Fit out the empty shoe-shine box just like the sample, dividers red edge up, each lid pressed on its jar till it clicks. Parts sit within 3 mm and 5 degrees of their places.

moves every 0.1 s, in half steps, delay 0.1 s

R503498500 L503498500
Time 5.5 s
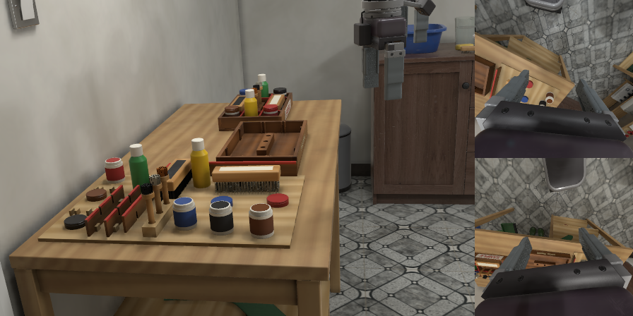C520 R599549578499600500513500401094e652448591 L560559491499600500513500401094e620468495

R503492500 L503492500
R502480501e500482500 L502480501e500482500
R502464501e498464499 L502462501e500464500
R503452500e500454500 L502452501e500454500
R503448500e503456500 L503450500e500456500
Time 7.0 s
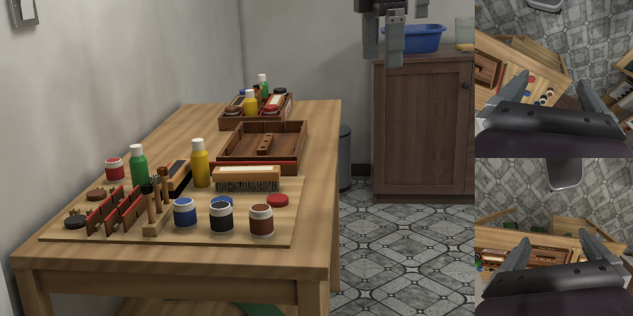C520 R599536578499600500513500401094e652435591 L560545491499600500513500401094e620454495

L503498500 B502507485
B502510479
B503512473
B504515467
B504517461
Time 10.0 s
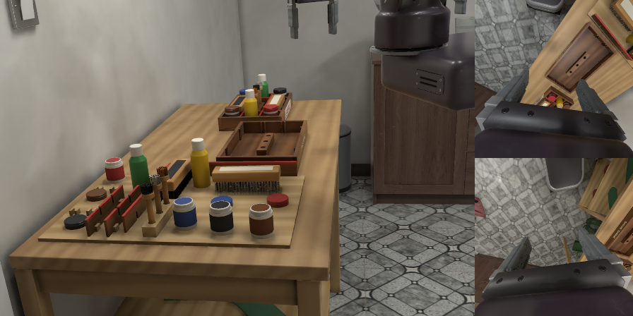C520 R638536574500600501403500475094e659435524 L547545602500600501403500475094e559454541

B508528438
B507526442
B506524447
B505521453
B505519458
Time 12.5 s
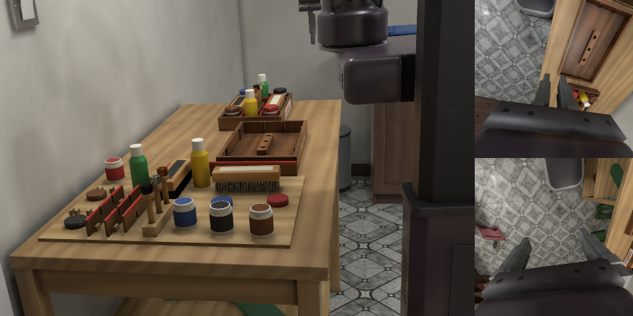C520 R644536565500600501400500510094e645435511 L550551608501600501401501511018e550448555

L416524425
L418526424
L418526424500502503500
L418524424
L418524424499502502500
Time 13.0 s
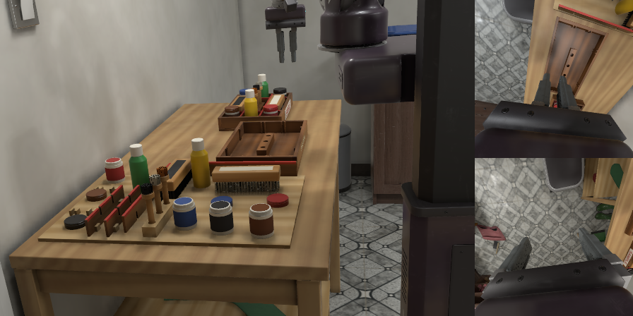C520 R644536565500600501400500510094e645435511 L525559587501600502401500513018e539446548

L419526425
L418526427497502503500
L416526425
L416524425
L416524425499502502500
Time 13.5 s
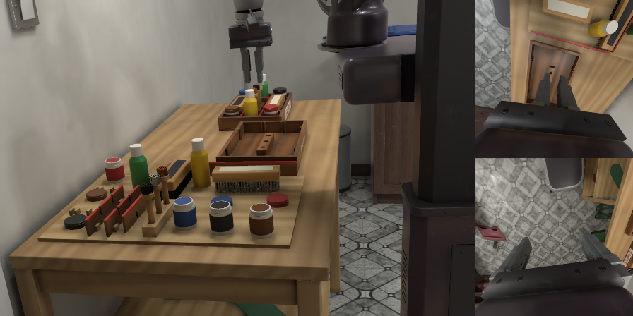C520 R644536565500600501400500510094e645435511 L503566568500600501401500514018e526448542

L416526425
L418526427499502502500
L418526427
L416526425499502504500
L416526425
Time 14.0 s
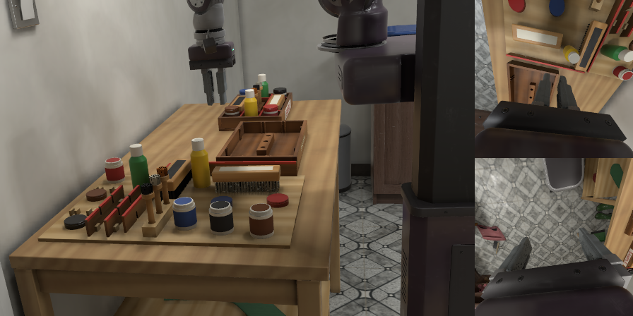C520 R644536565500600501400500510094e645435511 L480574549501600501401501516018e509454534

L416524425497502503500
L415524427
L417526428499502502500
L416526425499502502500
L416526425
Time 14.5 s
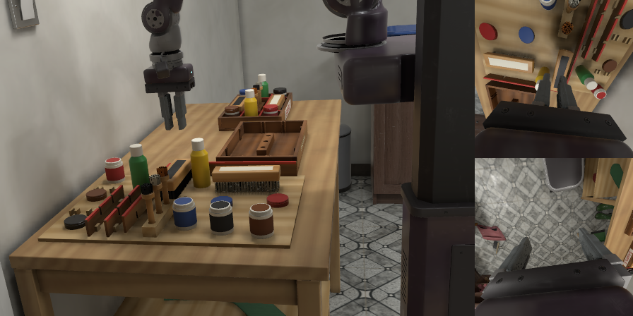C520 R644535565500600501400500510094e645435511 L458581530501600501402501518018e494463523

L418526427499502502500
L419530428
L424536432
L436552445497502503500
L455566461
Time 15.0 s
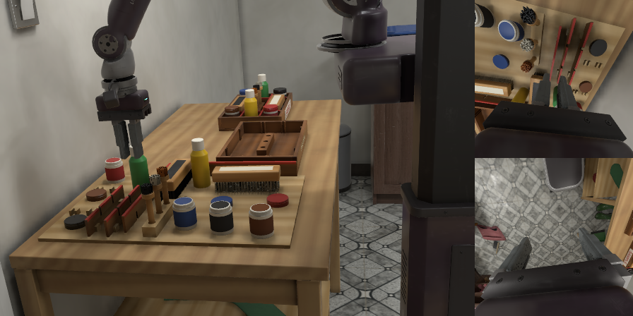C520 R644535565500600501400500510094e645435511 L436590512501600501402501519018e482477512

L471564475
L483550486
L492526493
L498508499
hold
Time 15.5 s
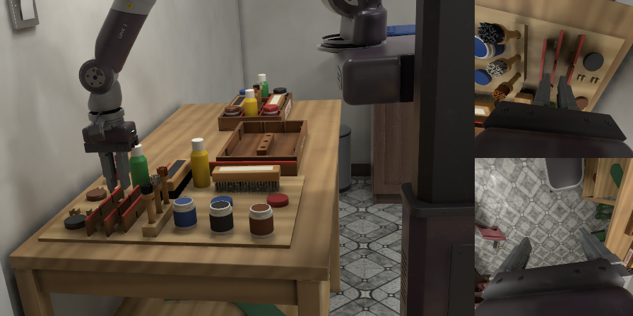C520 R644535565500600501400500510094e645435511 L431602507500600500402500519018e476492508

hold
hold
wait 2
L503496500
hold
hold
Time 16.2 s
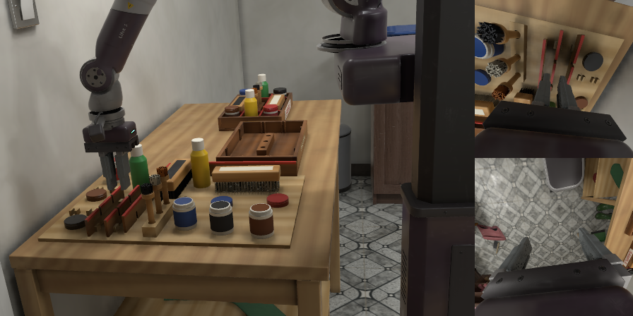C520 R644535565500600501400500510094e645435511 L431602507500600500402500519018e476492508

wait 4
L503524503502500501500
L505548504502502501500
L504552501
L503538500
L503518500
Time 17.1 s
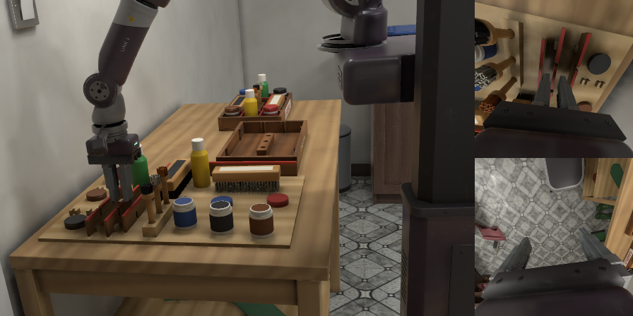C520 R644535565500600501400500510094e645435511 L431610508500600500402500520018e475498508

hold
hold
hold
L502498501500500500482
hold
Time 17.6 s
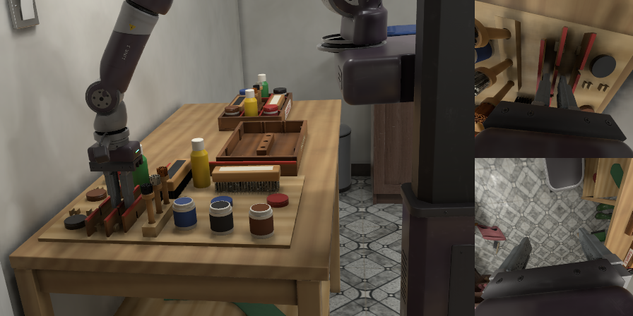C520 R644535565500600501400500510094e645435511 L431612508499600500402499520018e474500508

hold
hold
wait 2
L503466500
L503430503500498500500
L511404512500494500500
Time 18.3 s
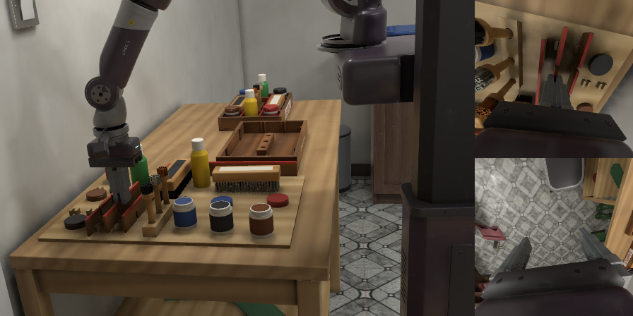C520 R644535565500600501400500510094e645435511 L431608508499600500402499520004e475498508

L517394523500490500500
L527396533501488498500
L533406544501484498500
L543430558500478497500
L551454573500472497500
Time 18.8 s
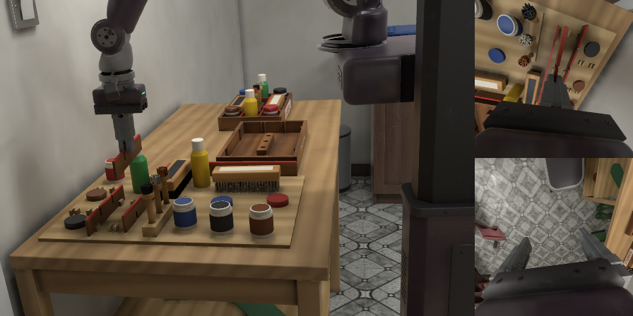C520 R644536565500600501400500510094e645435511 L436585514498600501401498511004e483475512

L560476583501468498500
L565490590501466498500
L568496593501464498500
L567496594501464498500
L568498593501464498500
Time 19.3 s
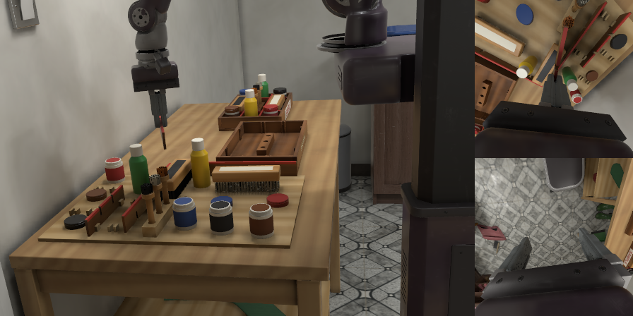C520 R644535565500600501400500510094e645435511 L453579538498600500402499478004e492466525

L568498593503464500500
L568502593503464500500
L568506593501464498500
L568514593501464498500
L566520591503464500500
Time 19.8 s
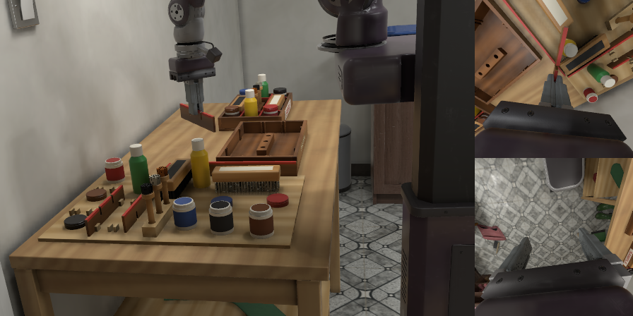C520 R644536565500600501400500510094e645435511 L469580560498600500413499450004e501463541

L566522591503464500500
L568522590501464498500
L568524590501464498500
L566524591503464500500
L565524590503464500500
